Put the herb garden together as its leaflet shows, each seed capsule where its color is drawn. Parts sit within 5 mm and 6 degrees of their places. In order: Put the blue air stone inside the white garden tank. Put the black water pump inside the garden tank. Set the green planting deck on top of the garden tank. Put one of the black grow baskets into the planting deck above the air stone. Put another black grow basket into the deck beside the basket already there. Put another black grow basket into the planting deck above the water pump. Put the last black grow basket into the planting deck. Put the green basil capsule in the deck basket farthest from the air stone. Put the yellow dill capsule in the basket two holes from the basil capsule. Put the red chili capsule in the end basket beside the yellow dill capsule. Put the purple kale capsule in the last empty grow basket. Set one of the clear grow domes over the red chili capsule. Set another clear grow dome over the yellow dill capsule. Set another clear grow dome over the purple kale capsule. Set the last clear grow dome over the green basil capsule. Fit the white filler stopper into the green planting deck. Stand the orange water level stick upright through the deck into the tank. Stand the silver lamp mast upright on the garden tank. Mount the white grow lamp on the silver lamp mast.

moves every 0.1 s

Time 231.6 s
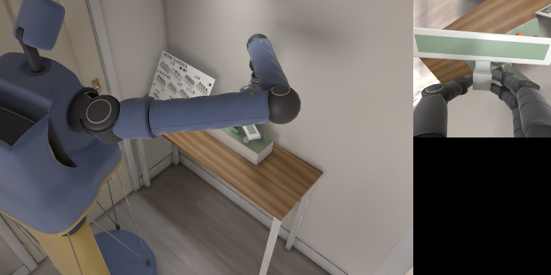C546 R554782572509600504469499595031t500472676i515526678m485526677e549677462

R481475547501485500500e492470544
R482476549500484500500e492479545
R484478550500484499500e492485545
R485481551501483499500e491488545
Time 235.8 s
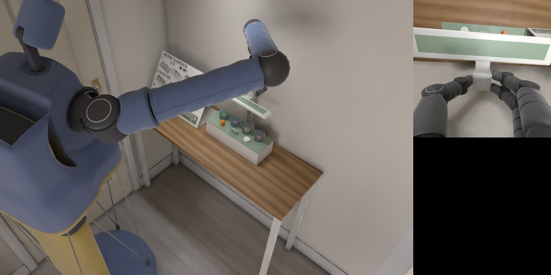C546 R554785604504600506428499569031t500472676i515526678m485526677e545670493

R498505500
hold
hold
hold
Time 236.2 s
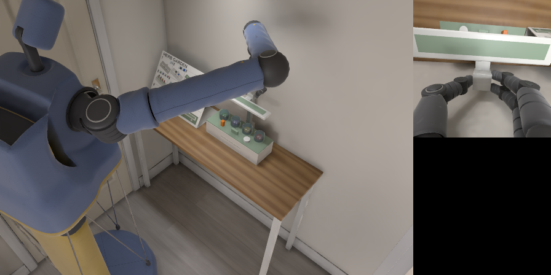C546 R553786604504600506428499569031t500472676i515526678m485526677e545671493

R499502498t500523492i500481494m500481494
R499502498t500508498i500493498m500493498
Rt500499500i500501500m500501500
Rt500498500i500502500m500502500
Rt500497500i500503500m500503500
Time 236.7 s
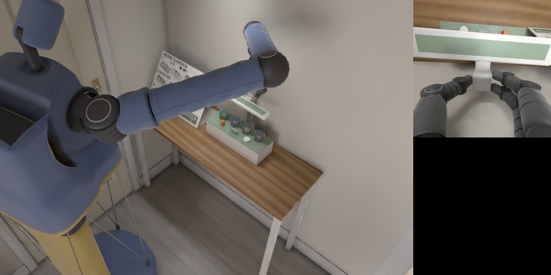C546 R553787604504600506428499569036t500470676i515528678m485528678e545671493

R499500499500500500500t500496500i500504500m500504500
Rt500493500i500508500m500507500
R498497499t500495500i500506500
hold
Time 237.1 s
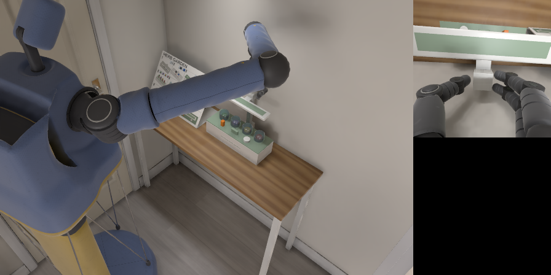C546 R554787604504600506428499569049t500464676i515535678m485534678e545671493

Ri500501500
hold
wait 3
R498497499
R498491500
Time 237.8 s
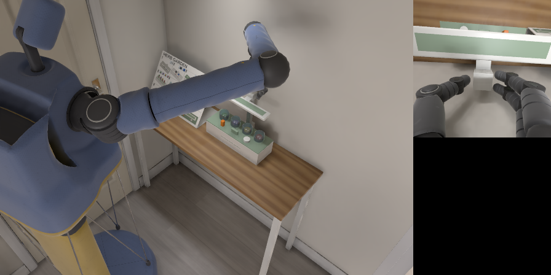C546 R554786604504600506428499569050t500463676i515536678m485535678e545671493

R497482499
R491473492e499489492
R483468483t500495501i500504500m500505501e500487483
R474469473499500500500t500487501i500513500m500513501e501489478
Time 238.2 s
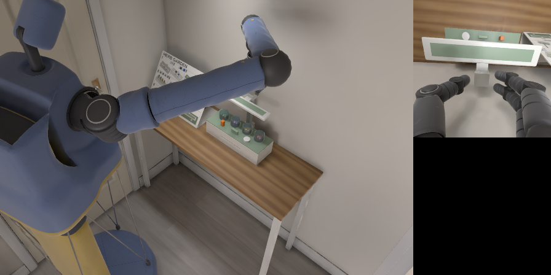C546 R549776600505600507428499569053t500461677i515537678m485537678e545666489

R468476466497500501500t500479500i500521500m500521500e502494476
R465483464496500503500t500479500i500522500m500521500e501494480
R467489467495500504500e498486485
R475493475495500503500e497486491
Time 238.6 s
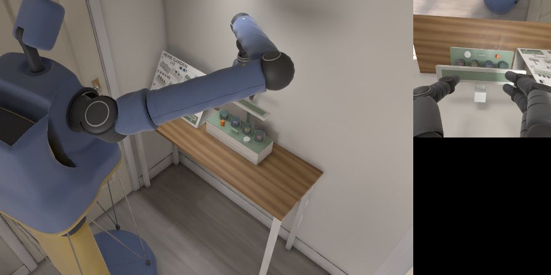C546 R536770586501600502428500569097t500439677i515559678m485559678e545662479

R482495483e498492495
R490497491e500500498
R496498496499501501500
hold
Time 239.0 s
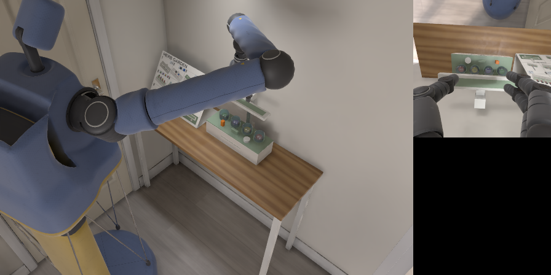C546 R533769583500600500428500570100t500438677i515561678m485560678e544659477

hold
hold
hold
hold
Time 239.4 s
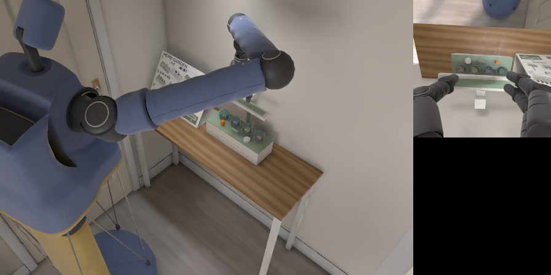C546 R533769583500600500428500570100t500438677i515561678m485560678e544660477

hold
hold
hold
hold
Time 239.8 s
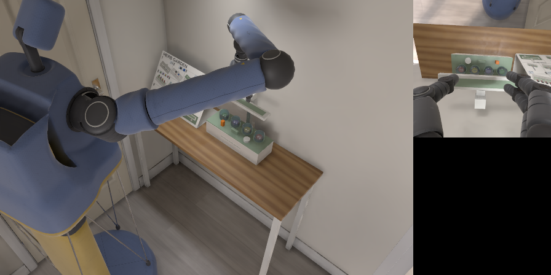C546 R533769583500600500428500570100t500438677i515561678m485560678e544660477

done
